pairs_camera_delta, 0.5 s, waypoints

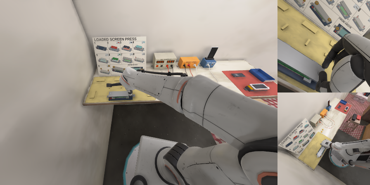R -63 -6 696, 0 62 78, -5 -78 62, 1, tips 24 50 155, 26 82 157, 9 63 92, -14 60 82, -31 58 75. Base. Camera 588, 0 -63 -78

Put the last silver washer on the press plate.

position x=+42 y=-62 z=-7 rotation rx=-1.2 ry=+7.4 rz=+9.3 grip=+34 thumb thumb_x=-4 thumb_y=-24 thumb_z=+11 index index_x=-4 index_y=+26 index_z=+11 middle middle_x=-1 middle_y=-1 middle_z=+12 ring ring_x=+1 ring_y=-4 ring_z=+8 little little_x=+1 little_y=-2 little_z=+7 | base forward=+0 left=+0 turn_left=+0.0
